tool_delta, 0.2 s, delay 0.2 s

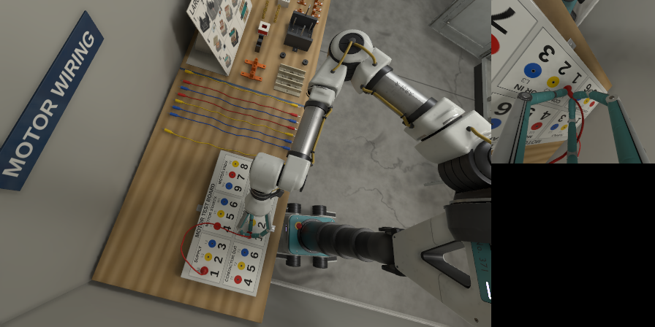R 109 774 -53, -3 80 -60, -4 -60 -80, 11, tips 0 -20 200, 6 3 197, -8 2 198. Base. Camera 847, 11 96 24, 99 -12 0

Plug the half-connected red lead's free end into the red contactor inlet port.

R499501498500500500513t500504500i510507503m493508503 B500500500
